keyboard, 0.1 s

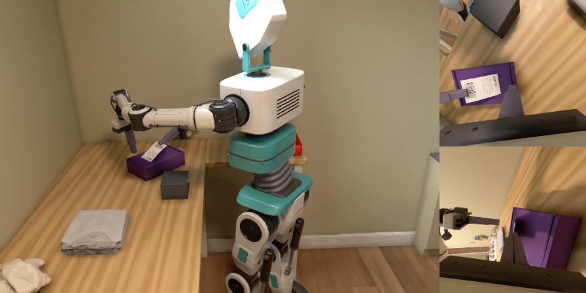R -308 755 1742, -65 34 -67, 24 94 25, 0. L -418 736 1630, 7 99 8, -69 11 -71, 0. Base. Camera 873, -1 41 91, 100 4 0

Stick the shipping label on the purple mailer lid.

R> d3 f7 w2 x1 L> d12 f6 w13
